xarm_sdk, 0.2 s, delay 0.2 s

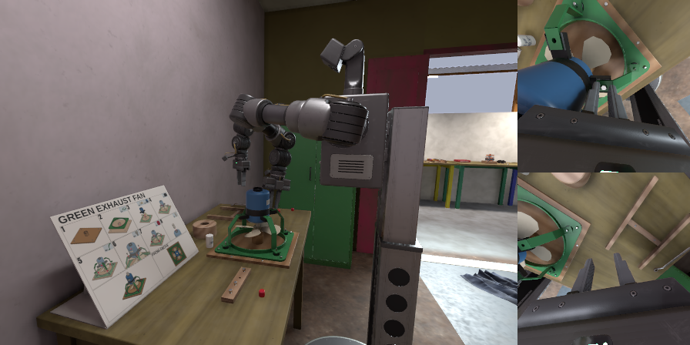R 568 -203 221, 0 0 -100, 76 -64 0, 36. L 350 -55 164, 10 12 -99, -82 -56 -15, 16. Base. Camera 51 950 459, 34 -93 -14, -94 -34 0
right.set_servo_cartesian([568.1, -203.3, 221.3, 179.9, 0.1, 49.8])
right.set_gripper_position(281)
left.set_servo_cartesian([350.0, -55.3, 163.9, -171.6, 2.6, -55.3])
left.set_gripper_position(125)
base.move(0.0, 0.0, 0.0)

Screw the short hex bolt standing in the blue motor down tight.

right.set_servo_cartesian([568.2, -203.2, 221.5, 180.0, 0.1, 49.8])
left.set_servo_cartesian([350.8, -54.9, 161.2, -171.7, -3.1, -20.5])
base.move(-0.1, 0.0, 0.0)
